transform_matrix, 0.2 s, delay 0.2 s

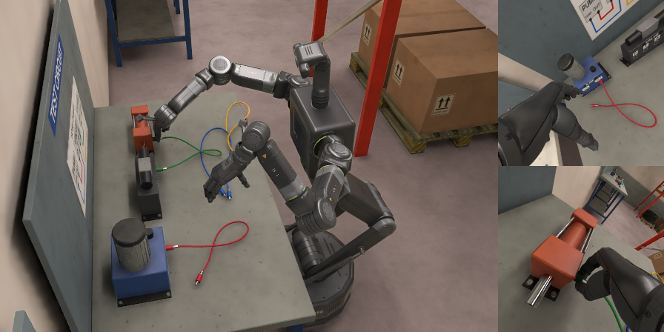R 618 -308 904, 15 -1 -99, 1 -100 1, 10, tips 11 36 123, 16 62 125, 3 58 125, -10 43 56, -22 42 51. L 429 351 1194, -12 0 -99, -99 0 12, 96, tips 15 12 123, 21 -106 124, 4 -106 125, -13 -107 122, -28 -104 102. Base. Camera 617 1409 2264, -17 -72 -67, -97 22 1
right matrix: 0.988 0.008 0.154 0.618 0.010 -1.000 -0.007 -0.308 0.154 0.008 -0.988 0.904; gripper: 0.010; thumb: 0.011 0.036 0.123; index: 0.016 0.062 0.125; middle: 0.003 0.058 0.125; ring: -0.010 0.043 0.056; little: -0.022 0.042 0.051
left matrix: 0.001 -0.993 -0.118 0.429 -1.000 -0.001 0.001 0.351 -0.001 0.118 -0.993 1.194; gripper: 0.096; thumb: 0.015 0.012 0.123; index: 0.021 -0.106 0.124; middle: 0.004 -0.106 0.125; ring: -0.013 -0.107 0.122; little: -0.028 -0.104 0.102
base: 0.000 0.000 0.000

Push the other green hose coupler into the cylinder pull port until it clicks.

right matrix: 0.971 0.024 0.236 0.618 0.024 -1.000 0.003 -0.310 0.236 0.003 -0.972 0.904; gripper: 0.000; thumb: 0.020 0.076 0.101; index: 0.019 0.038 0.115; middle: 0.005 0.036 0.112; ring: -0.010 0.042 0.056
left matrix: 0.001 -0.993 -0.120 0.433 -1.000 -0.001 0.000 0.352 0.000 0.120 -0.993 1.192
base: 0.001 0.000 0.002
